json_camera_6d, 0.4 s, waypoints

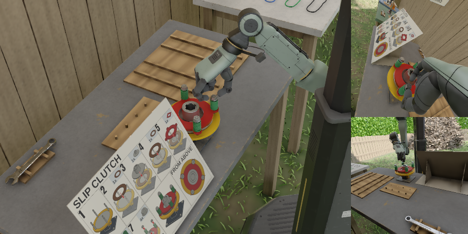R 116 -61 1503, 4 73 68, -93 27 -23, 16, tips 22 31 129, 23 81 131, 8 52 88, -14 48 78. Base. Camera 1149, -6 -72 -69
{"arm": {"position": [0.116, -0.061, 1.503], "rotation": [0.355, 0.629, -0.692, -0.934, 0.271, -0.232], "gripper": 0.016, "thumb": [0.022, 0.031, 0.129], "index": [0.023, 0.081, 0.131], "middle": [0.008, 0.052, 0.088], "ring": [-0.014, 0.048, 0.078]}, "base": [0.000, 0.000, 0.000]}

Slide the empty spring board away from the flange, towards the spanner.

{"arm": {"position": [0.079, -0.092, 1.499], "rotation": [0.512, 0.626, -0.588, -0.858, 0.339, -0.386], "gripper": 0.016, "thumb": [0.022, 0.032, 0.129], "index": [0.023, 0.080, 0.131], "middle": [0.008, 0.052, 0.089], "ring": [-0.014, 0.048, 0.079]}, "base": [0.000, 0.000, 0.000]}
